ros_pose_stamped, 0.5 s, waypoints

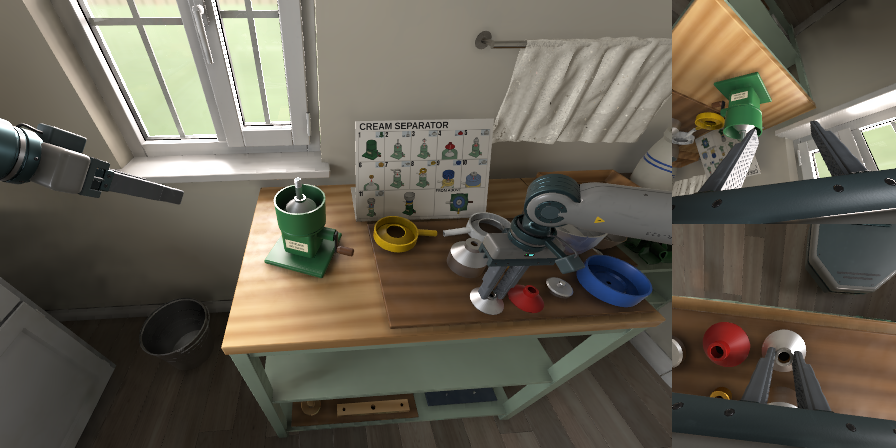R 456 -407 47, -1 1 -100, 8 100 1, 27. L 568 253 306, 60 -37 -71, 52 85 0, 80. Base. Camera 137 -10 580, 74 -9 -67, -12 -99 0
right_pose: {position: {x: 0.4561, y: -0.4069, z: 0.0474}, orientation: {x: -0.042, y: -0.999, z: -0.003, w: 0.003}}
right_gripper: {position: 0.0268}
left_pose: {position: {x: 0.5683, y: 0.2532, z: 0.3062}, orientation: {x: 0.251, y: 0.890, z: -0.102, w: 0.366}}
left_gripper: {position: 0.0800}
base: {forward: 0.0000, left: 0.0000, turn_left: 0.000}

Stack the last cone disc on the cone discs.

right_pose: {position: {x: 0.4703, y: -0.3820, z: 0.1006}, orientation: {x: -0.041, y: -0.999, z: -0.003, w: 0.001}}
right_gripper: {position: 0.0168}
left_pose: {position: {x: 0.5682, y: 0.2539, z: 0.3061}, orientation: {x: 0.250, y: 0.890, z: -0.103, w: 0.366}}
base: {forward: 0.0001, left: 0.0001, turn_left: 0.000}
